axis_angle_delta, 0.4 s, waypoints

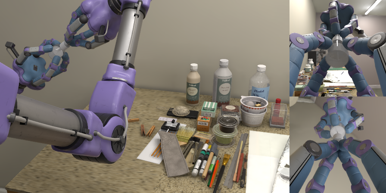R 653 -116 331, 11 81 -58, 34 52 79, 0, tips 0 -8 179, 11 2 180, -1 12 179, -12 2 180. L 662 -45 281, -9 -82 57, -65 48 59, 33, tips 0 25 178, 26 0 178, 0 -27 178, -26 0 178. Camera -239 -602 601, 87 26 -42, 28 -96 -2

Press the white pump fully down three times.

right position: -0.1 -0.7 0.5; rotation: 0.50 0.50 0.71 0.7; gripper: 0.0; thumb: 0.0 0.8 -0.4; index: -1.2 -0.2 -0.6; middle: 0.0 -1.0 -0.5; ring: 1.1 -0.1 -0.5
left position: -0.1 -0.9 0.7; rotation: 0.04 -0.78 -0.63 0.4; gripper: 1.8; thumb: 0.0 -2.2 -1.2; index: -3.1 0.1 -1.8; middle: 0.0 3.1 -1.8; ring: 3.0 0.0 -1.8
